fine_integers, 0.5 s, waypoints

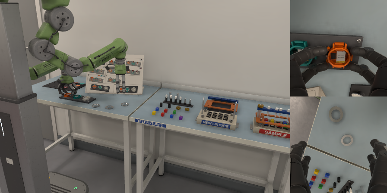R 372 -367 135, 0 0 -100, 89 46 0, 126, tips 18 -74 147, 18 74 147, -18 74 147, -18 -74 147. L 374 51 17, -1 0 -100, -2 100 0, 41, tips 19 29 130, 18 -28 131, -18 -28 131, -18 28 131. Base. Camera -878 -1041 612, 87 35 -36, 38 -92 1
37215,-36714,13503,16248,26866,-3,12610,1842,-7384,14667,1842,7366,14673,-1842,7366,14673,-1842,-7366,14673,37449,5076,1701,330,-31360,65,4076,1868,2852,13026,1842,-2823,13095,-1842,-2757,13079,-1842,2842,13117,0,0,0

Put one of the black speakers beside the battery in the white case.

37213,-36718,13501,16246,26861,6,12610,1842,-7381,14668,1842,7362,14674,-1842,7362,14674,-1842,-7362,14674,41006,8627,5368,-3433,-31171,69,2470,1868,2151,13126,1842,-1875,13090,-1842,-1810,13075,-1842,1856,13118,-12,2,-1
